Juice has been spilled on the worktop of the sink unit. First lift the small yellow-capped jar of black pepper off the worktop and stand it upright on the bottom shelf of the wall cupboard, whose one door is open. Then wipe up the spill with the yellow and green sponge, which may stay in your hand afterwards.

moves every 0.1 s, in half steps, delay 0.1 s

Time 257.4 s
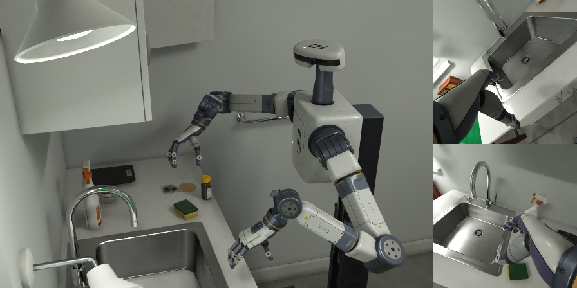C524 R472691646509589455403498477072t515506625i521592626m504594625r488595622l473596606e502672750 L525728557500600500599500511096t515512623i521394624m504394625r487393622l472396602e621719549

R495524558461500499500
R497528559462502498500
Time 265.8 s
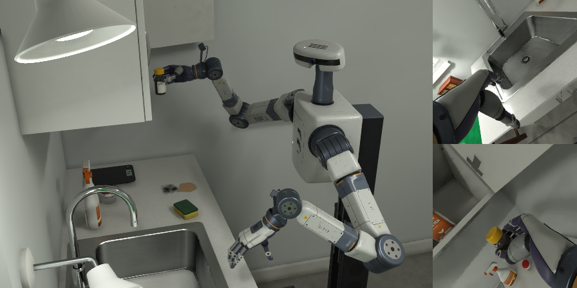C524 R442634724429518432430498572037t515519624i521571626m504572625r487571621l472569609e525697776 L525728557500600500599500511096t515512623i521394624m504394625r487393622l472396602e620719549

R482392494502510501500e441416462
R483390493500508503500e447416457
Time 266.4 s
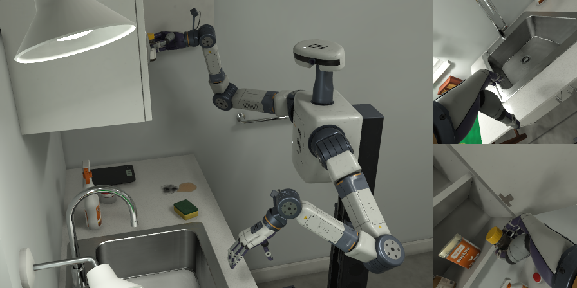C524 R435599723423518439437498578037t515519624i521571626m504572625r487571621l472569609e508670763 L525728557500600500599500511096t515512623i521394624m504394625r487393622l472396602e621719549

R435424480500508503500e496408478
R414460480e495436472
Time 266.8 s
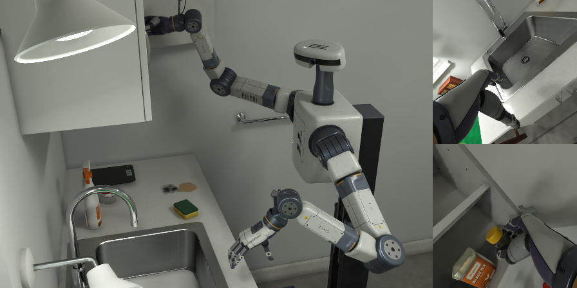C524 R420586719421518442441497580037t515519624i521571626m504572625r487571621l472569609e505651756 L525728556500600500599500511096t515512623i521394624m504394625r487393622l472396602e621719549

R400510475e493464458
R419518479m500496498r501499500e492476463
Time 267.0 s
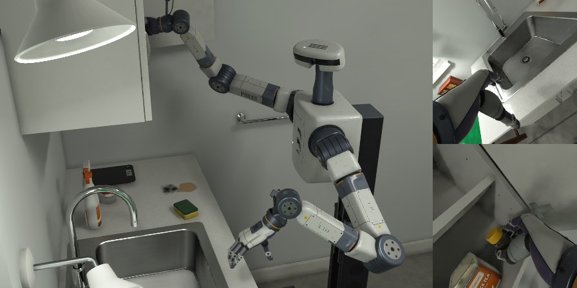C524 R408586717421518442441497580037t515519624i521571626m504572625r487571621l472569609e504647752 L525728557500600500599500511096t515512623i521394624m504394625r487393622l472396602e621719549

R444520485
R469524492
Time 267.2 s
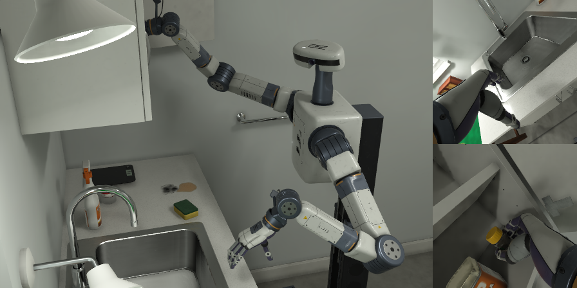C524 R400588715420518442441497580037t515519624i521571626m504572625r488571622l472569609e504643748 L525728556500600500599500511096t515512623i521394624m504394625r487393622l472396602e620720549

R487524498
R496518502
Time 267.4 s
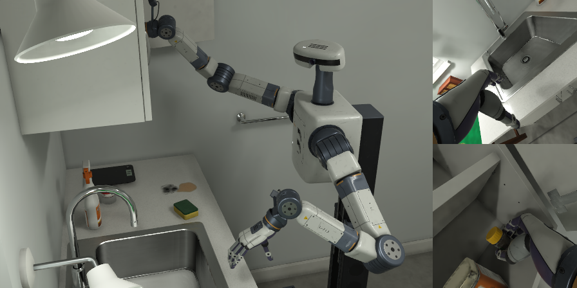C524 R397591714420517442441497581037t515519624i521571626m504572625r488571622l472569609e503644746 L525728556500600500599500511096t515512623i521394624m504394625r487393622l472396602e621719549

hold
hold
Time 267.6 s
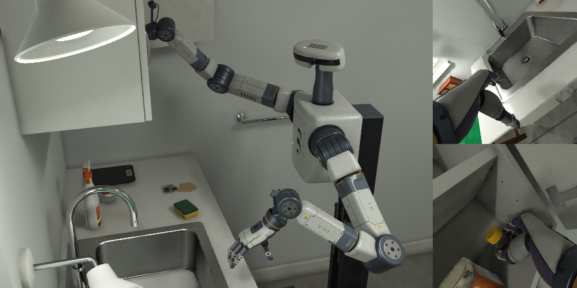C524 R397592714420517442441497581037t515519624i521571626m504572625r488571622l472569609e503645746 L525728557500600500599500511096t515512623i521394624m504394625r487393622l472396602e621719549

hold
hold
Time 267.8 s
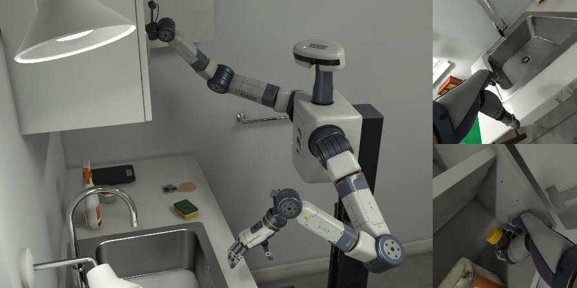C524 R397592714420517442441497581037t515519624i521571626m504572625r488571622l472569609e503645746 L525728557500600500599500511096t515512623i521394624m504394625r487393622l472396602e621719549

hold
R500502500
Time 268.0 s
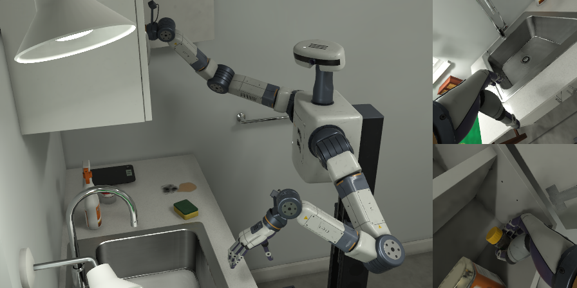C524 R397592714420517442441497581037t515519624i521571626m504572625r488571622l472569609e503645746 L525728556500600500599500511096t515512623i521394624m504394625r487393622l472396602e621719549

R500506500
R500510500
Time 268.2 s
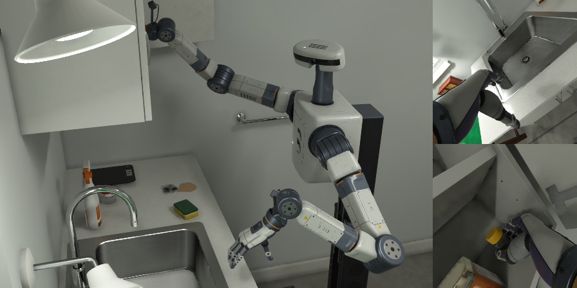C524 R397593714420517442441497581037t515519624i521571626m504572625r488571622l472569609e503645746 L525728557500600500599500511096t515512623i521394624m504394625r487393622l472396602e621719549

R500510500
R500510500t502513498i499492498
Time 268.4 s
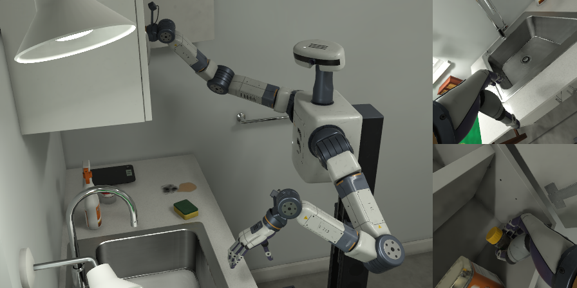C524 R397594714420517442441497581037t515519624i521571626m504572625r488571622l472569609e503646747 L525728557500600500599500511096t515512623i521394624m504394625r487393622l472396602e621719549

R500512500
R501512498
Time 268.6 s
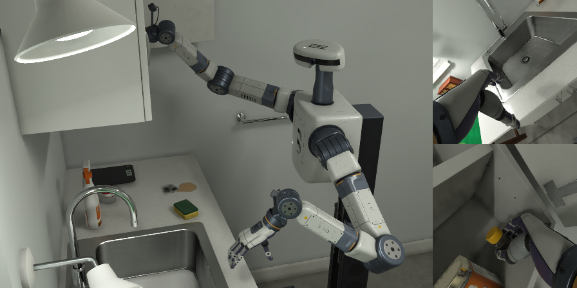C524 R397595714420517442441497581037t516519624i521571626m504572625r488571622l472569609e503647747 L525728557500600500599500511096t515512623i521394624m504394625r487393622l472396602e621719549

R500498500
hold
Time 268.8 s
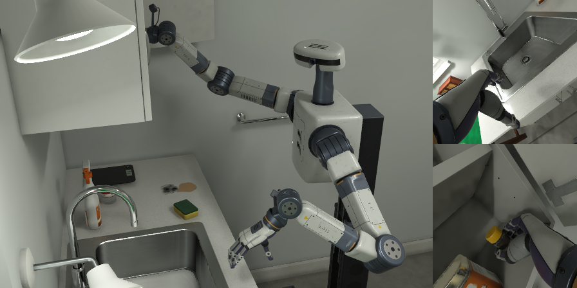C524 R397595714420517442441497581037t517520624i521572625m504572625r488571622l472569609e503648748 L525728557500600500599500511096t515512623i521394624m504394625r487393622l472396602e621719549

Rt499512498
hold
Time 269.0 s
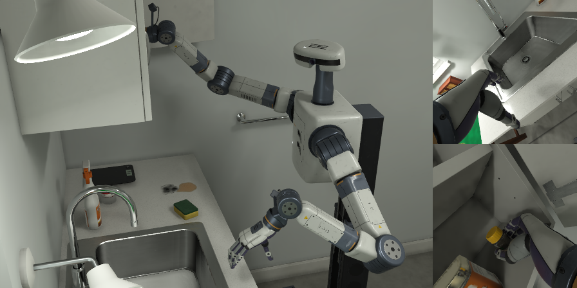C524 R397595714420517442441497581037t516520624i520572625m504572625r488571622l472569609e503647748 L525728556500600500599500511096t515512623i521394624m504394625r487393622l472396602e621719549

hold
hold
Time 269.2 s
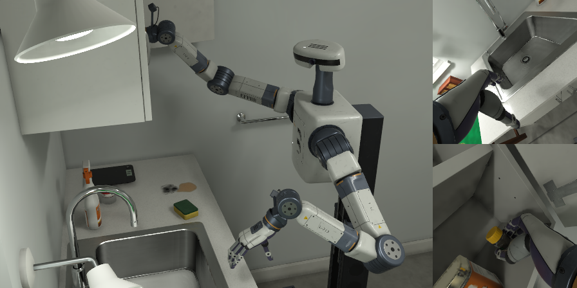C524 R397595714420517442441497581037t516520624i520572625m504572625r488571622l472569609e503647748 L525728556500600500599500511096t515512623i521394624m504394625r487393622l472396602e621719549

Rt500510499i500494499m500497500
Rt500504500i500498500m500499500
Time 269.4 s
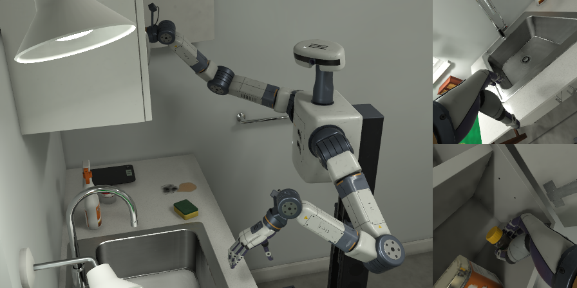C524 R397595714420517442441497581037t516519624i520571625m504572625r488571622l472569609e503647748 L525728557500600500599500511096t515512623i521394624m504394625r487393622l472396602e621719549

Rt500499500i500501500m500501500r500501500l500501500
Rt500497500i500503500m500503500r500503500l500503500
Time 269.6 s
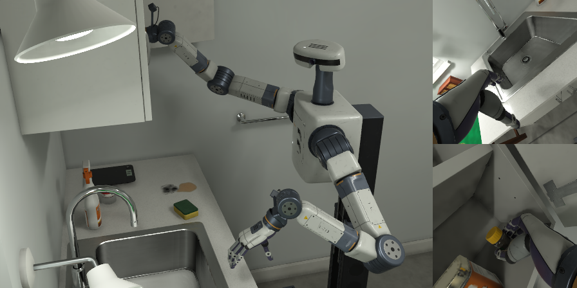C524 R397595714420517442441497581039t516519625i520572626m504573625r488571622l472569609e503647748 L525728557500600500599500511096t515512623i521394624m504394625r487393622l472396602e621719549

Rt500496500i500505500m500505500r500506500l500506500
Rt500489499i500513500m500512500r500513500l500518500
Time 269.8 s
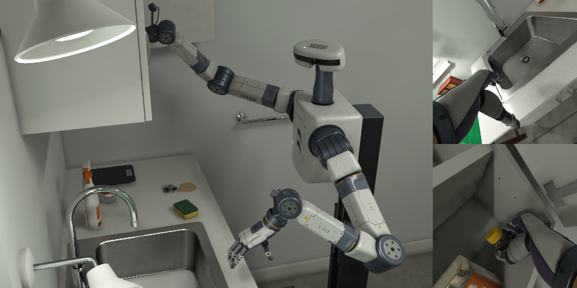C524 R397595714420517442441497581042t516517625i520574626m504574625r488573622l472571609e503647748 L525728557500600500599500511096t515512623i521394624m504394625r487393622l472396602e621719549

Rt500491500i500511500m500510500r500512500
Rt499495500
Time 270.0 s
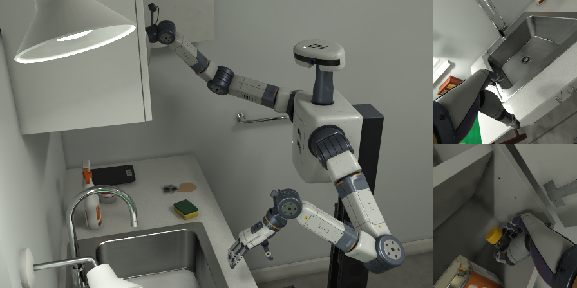C524 R397595714420517442441497581056t516511624i520582626m504582625r488581622l472583610e503647748 L525728557500600500599500511096t515512623i521394624m504394625r487393622l472396602e621719549

hold
hold
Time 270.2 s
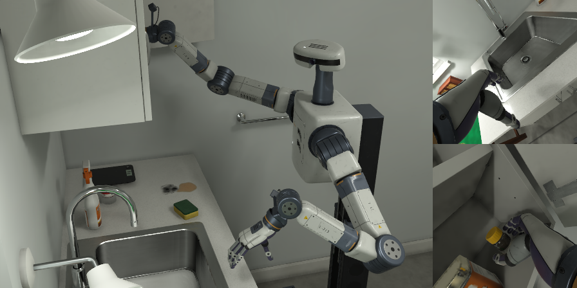C524 R397595714420517442441497581062t515508625i521585626m504585625r488586622l472588609e503647748 L525728557500600500599500511096t515512623i521394624m504394625r487393622l472396602e621719549

hold
hold
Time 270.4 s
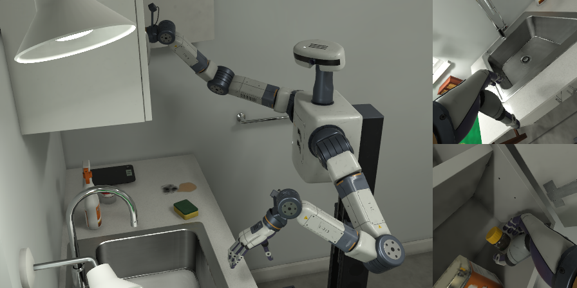C524 R397595714420517442441497581062t515508625i521586626m504585625r488586622l472588609e503647748 L525728557500600500599500511096t515512623i521394624m504394625r487393622l472396602e621719549

R509500504t500494500i500506500m500506500r499506500l500505498
R523496512m500507500l501504499
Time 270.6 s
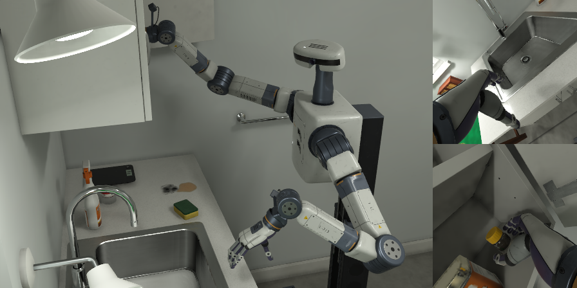C524 R397595714420517442441497581062t515508625i521586626m504585625r488586622l472588609e503647748 L525728556500600500599500511096t515512623i521394624m504394625r487393622l472396602e621719549

R542492523t500488500i500511500m500512501r500512500l500508497
R562486530m500508501l500506498
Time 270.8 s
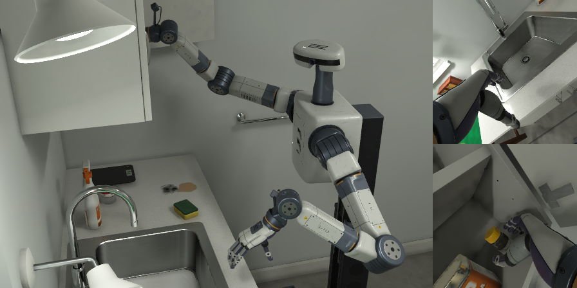C524 R400594716420517442441497581073t515503625i521591626m504591625r487591622l473593608e503648750 L525728556500600500599500511096t515512623i521394624m504394625r487393622l472396602e621719549

R585484526m500505500l500505498
R602482516
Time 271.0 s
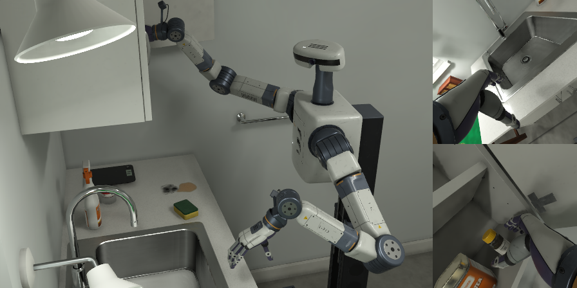C524 R408593719420517442441497581087t515496625i521598626m504597626r488598622l472596607e505649755 L525728557500600500599500511096t515512623i521394624m504394625r487393622l472396602e621719549

R607486505501498498500
R606494500504496498500
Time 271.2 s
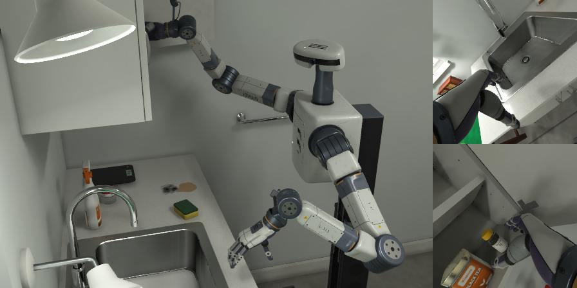C524 R420591720420517442441497581088t515495625i521598626m504598626r488599622l472598606e508650761 L525728557500600500599500511096t515512623i521394624m504394625r487393622l472396602e621719549

R595518492512490497500
R579546486518484496500e524530545
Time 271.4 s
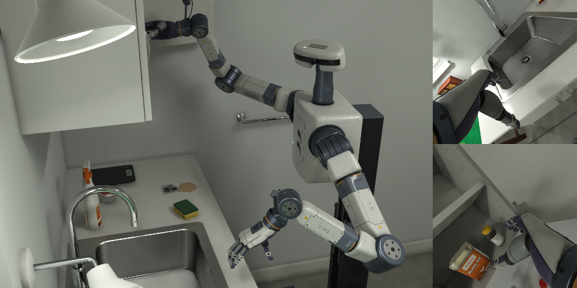C524 R431591719421518442440496580088t515495625i521598626m504598625r488599622l473598605e511651766 L525728556500600500599500511096t515512623i521394624m504394625r487393622l472396602e621719549

R553568481524478495500e524538542
R529582477528476495500e522542535
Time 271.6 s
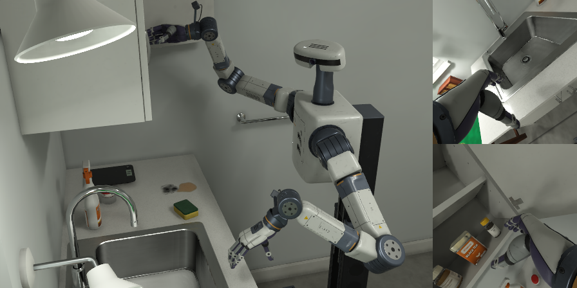C524 R439597717425524438435491575088t515495625i521598626m504598625r488599622l473598605e514654771 L525728556500600500599500511096t515512623i521394624m504394625r487393622l472396602e621720549

R517588473529474494500e524538535
R514586471529474494500e525534533
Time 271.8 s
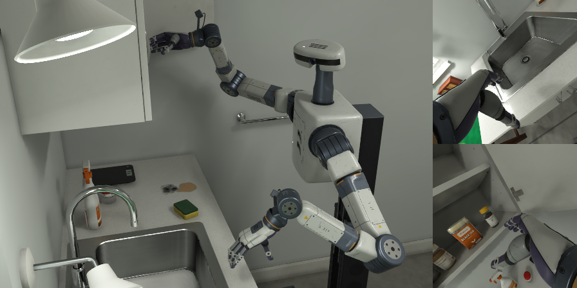C524 R442606714431532435428484568088t515495625i521598626m504598625r488599622l473598605e516658775 L525728557500600500599500511096t515512623i521394624m504394625r487393622l472396602e621719549

R515584472528474495500e522534528
R515586472528476495500e521530522
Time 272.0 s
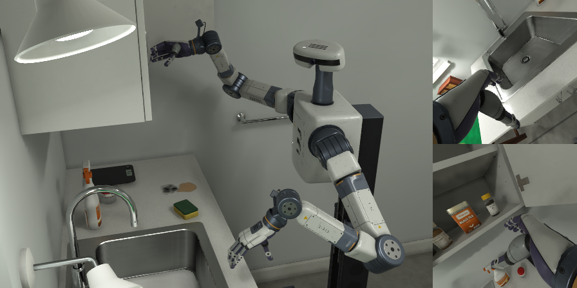C524 R443616711438541433422479559088t515495625i521598626m504598625r488599622l473598605e519662778 L525728557500600500599500511096t515512623i521394624m504394625r487393622l472396602e621720549

R515584472528476495500
R515586472528476495500
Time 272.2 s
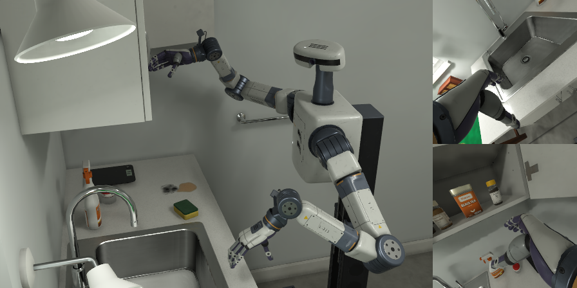C524 R445626708445549432417475549088t515495625i521598626m504598625r488599622l473598605e521666781 L525728557500600500599500511096t515512623i521394624m504394625r487393622l472396602e621719549

R515584472528476495500
R515586472528476495500
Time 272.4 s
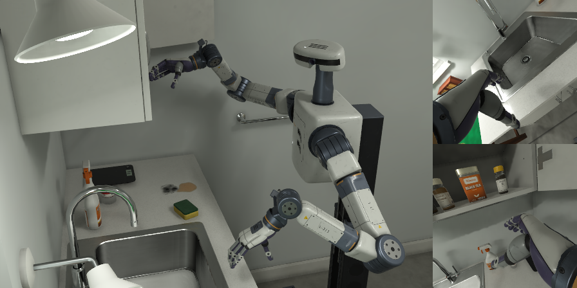C524 R447635705452557433412472539088t515495625i521598626m504598625r488599622l473598605e524668783 L525728557500600500599500511096t515512623i521394624m504394625r487393622l472396602e621719549

R515584472528476495500
R515584472528476495500
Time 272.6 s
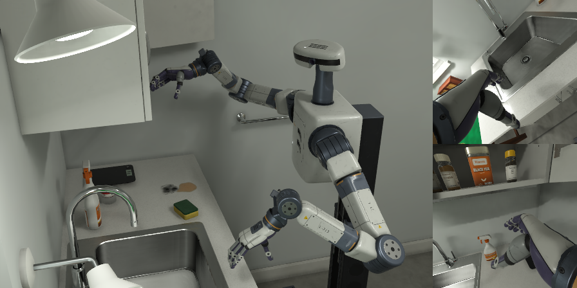C524 R449645702459565436409470528088t515495625i521598626m504598625r488599622l473598605e525670784 L525728557500600500599500511096t515512623i521394624m504394625r487393622l472396602e621719549

R514584471528476495500
R515586469528476495500
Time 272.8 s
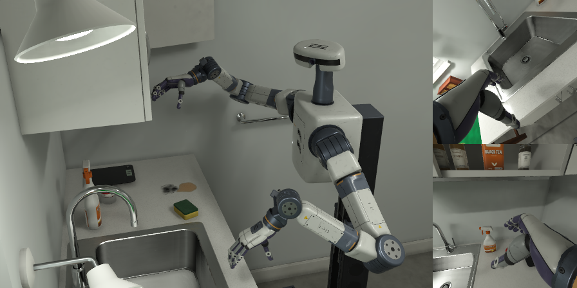C524 R451654699466572440406470516088t515495625i521598626m504598625r488599622l473598605e526672785 L525728557500600500599500511096t515512623i521394624m504394625r487393622l472396602e621719549

R515586469528476495500
R515586469528476495500
